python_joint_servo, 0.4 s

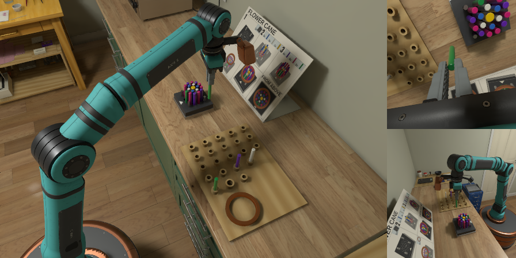R joints -31 15 65 0 100 31, 688 372 206, 0 -1 -100, 0 100 -1, 11. Camera 444 -363 861, 15 62 -77, 97 -24 0
arm.servo_j([-0.538, 0.254, 1.142, -0.006, 1.743, 0.536])
arm.gripper.move(0.011)

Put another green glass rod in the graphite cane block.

arm.servo_j([-0.674, 0.237, 1.173, 0.000, 1.730, 0.673])
arm.gripper.move(0.000)
